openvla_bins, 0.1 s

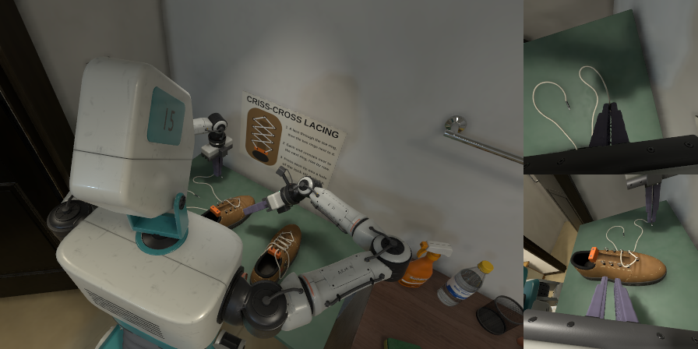R -45 129 1015, -75 34 57, 55 -17 82, 15. L -193 -9 1230, -10 70 70, 66 -48 58, 4. Base. Camera 924, 9 -72 -68

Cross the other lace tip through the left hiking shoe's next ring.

127 129 130 128 128 128 29 133 130 110 129 135 137 1 128 128 128
